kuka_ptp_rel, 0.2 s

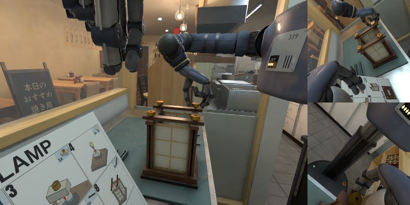R joints 93 24 -99 102 128 -87 -101, 357 -43 240, -1 2 -100, -100 10 1, 30, tips 15 24 125, 24 69 126, 6 70 126, -10 40 66, -21 40 60. L joints 88 60 -64 72 119 -102 -69, 522 370 384, 0 0 -100, 0 100 0, 20, tips 15 -29 124, 24 -65 125, 6 -64 125, -10 -40 66, -21 -39 60. Torso joints 763. Base. Camera 482 520 380, 4 -97 -24, -100 -5 2

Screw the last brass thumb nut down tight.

R: PTP_REL {A1 1.32, A2 -6.73, A3 -0.27, A4 -2.57, A5 -1.72, A6 -10.80, A7 -15.33}
R: GRIP(30.4)
L: PTP_REL {A1 0.80, A2 -0.43, A3 0.09, A4 -0.83, A5 0.01, A6 -0.84, A7 0.18}
L: GRIP(20.4)
SET_torso({t1 -6.9})
